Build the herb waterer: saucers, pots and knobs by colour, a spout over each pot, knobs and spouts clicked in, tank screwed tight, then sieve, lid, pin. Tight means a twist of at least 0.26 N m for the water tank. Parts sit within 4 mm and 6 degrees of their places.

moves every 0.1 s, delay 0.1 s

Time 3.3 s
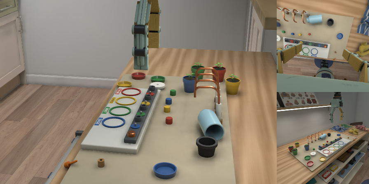C521 R502576493500600500482500402176e418408492

hold
B500504504
B500514514
B500528528
B500541542
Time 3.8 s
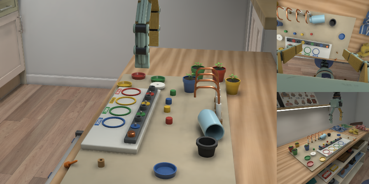C521 R503576503500600501486501401176e419408499

B502551552
B504558558
B506561561
B509559560
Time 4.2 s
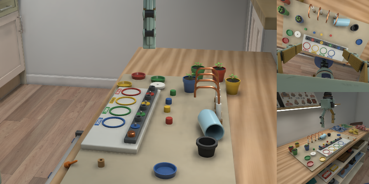C521 R504576544500600500499500400176e421408524

B511553556
B511545547
B509534536
B506520522
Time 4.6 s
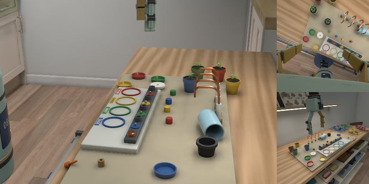C521 R502576592500600498516498401176e423408563

hold
hold
hold
hold
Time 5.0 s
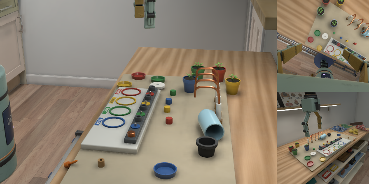C521 R501576595500600499517499401176e423408565

hold
hold
R500501500
R500505500e500505500
R500512500e500512500
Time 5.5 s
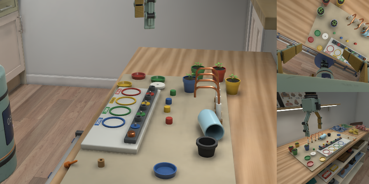C521 R501576595500600500517500401176e423409565

R500519500e500519500
R500525500e502523501
R500527500e503524501
R500526500e502523501
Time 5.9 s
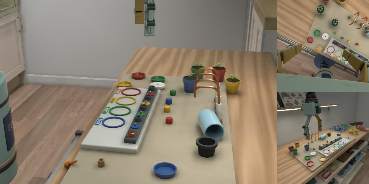C521 R501585595500600500517500401176e424418566

R500522500e500522500
R500520500e498521500
R500521500e499521500
R500522500e500521500
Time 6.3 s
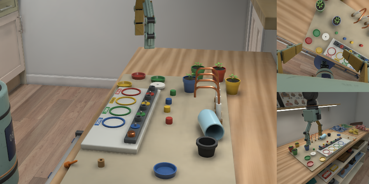C521 R501595595500600500517500401176e424427566

R500521500e500521500
R500519500e499521500
R500518500e498520499
R500515500e496519499
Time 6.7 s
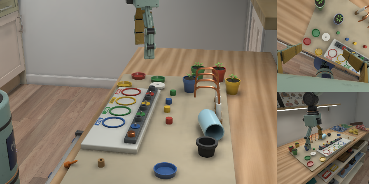C521 R501603595500600500517500401176e424435566

R500508500e496512499
hold
hold
hold
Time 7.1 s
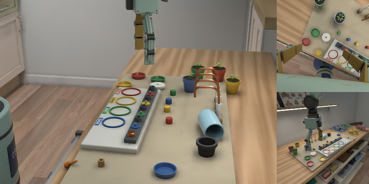C521 R501606595500600500517500401176e422439565

hold
R499495502
R499490505500501499460
R497492512500503498460
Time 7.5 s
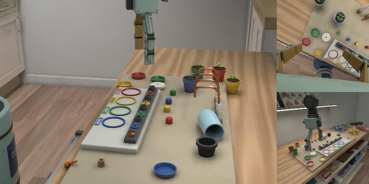C521 R501605596500600500517500401176e421438565

R496502521500505497460
R493513532500506496460
R491519540501508494460
R491521543501508493460
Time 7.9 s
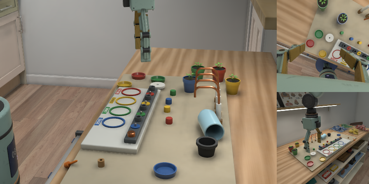C521 R499607606505600499509499400142e420438572

R491521540502508494460
R493522532502506495460
R495521520502504497462
R497518509
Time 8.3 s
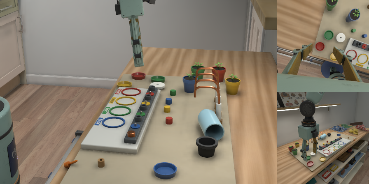C521 R496616621513599498499498400084e422441581

R499513503
R500506500
R500503499501500500500
hold
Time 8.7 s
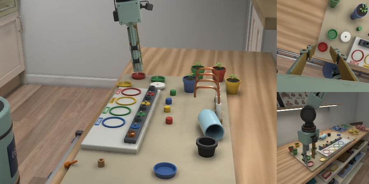C521 R495620622514599499498500400068e424443583

R500501500
hold
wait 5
R501509500
R501517500
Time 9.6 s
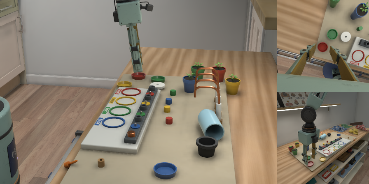C521 R495621622514599500498500400068e425443583

R501519500
R500513500500501499480
R500508500
hold
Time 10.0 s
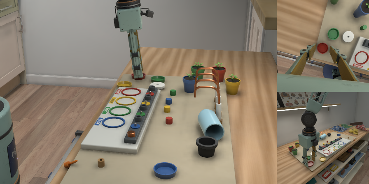C521 R496627622514599499497500400060e429446586

R500501500
hold
hold
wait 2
R500493497
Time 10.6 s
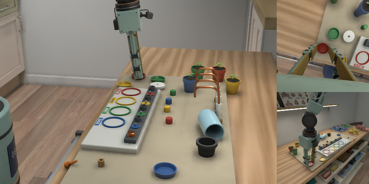C521 R496628622514599499497500400054e429446586

R499485492
R497482478501502500500
R496486464500504500500
R494489451500505501500
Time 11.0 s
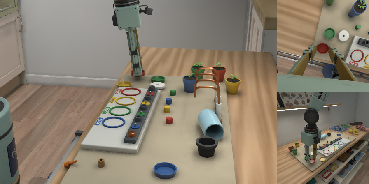C521 R495622614515599500495501400054e424442579

R492489445499506501500
R492490442498506501500
R492490443498506500500
R493491445498506500500
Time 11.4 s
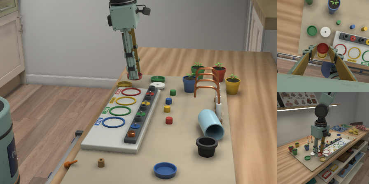C521 R492618591514599501487503401054e418437565

R492492449497506500500
R494498461497504501500
R496505474497503501500
R499511487
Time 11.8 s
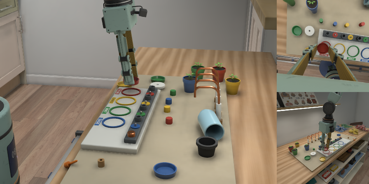C521 R489616575514599500481503402054e414434558

R500512496
R500509500
R500504500
hold
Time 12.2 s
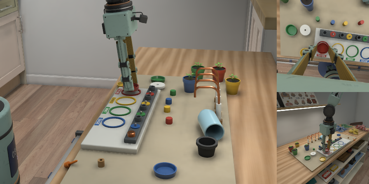C521 R489620573514599497480500402054e418436558

hold
hold
R500504501
R501508502
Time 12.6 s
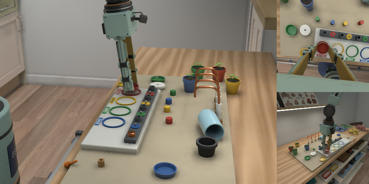C521 R489621573514599498480500402054e419436558

R501509501
R500507500
R500504500
hold
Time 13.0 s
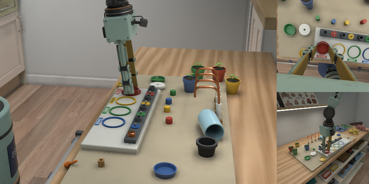C521 R489624573514599497480500402054e421437559

hold
R500500500
hold
hold
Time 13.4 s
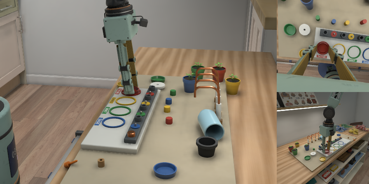C521 R489624573514599498480500402054e421437559

hold
R500500500500500500510
hold
hold
hold
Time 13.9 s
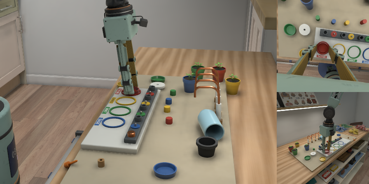C521 R489624573514599498480500402065e421437559

hold
R500495501500501500500
R499489502500503500504
R498486506500508500500
R497489512500513500500
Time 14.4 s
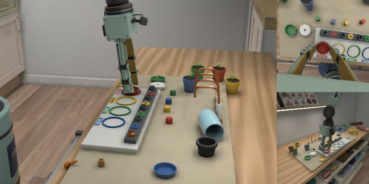C521 R489621574514599497477500403069e418436559

R496493516500516500500
R495495518500518500500
R495497519500518500500
R496497520500519500500
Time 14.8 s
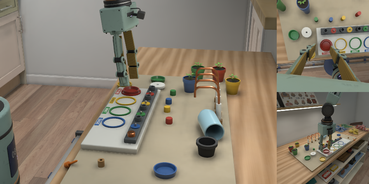C521 R487618580513599493455500411069e415435563

R496497519501519500500
R495497518501519501500
R495498518501519501500
R495498519501519501500
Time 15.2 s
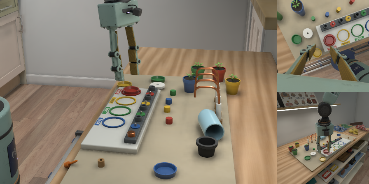C521 R485616588511599490432500427069e415436568

R495498518501518500500
R496498517501516500500
R497502514501513500500
R498507510501510501500
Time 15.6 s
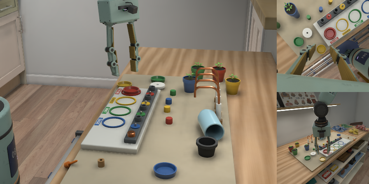C521 R484615595508599488416500446069e415437572

R498511506501506501500
R500512502
R500509500
R500505500
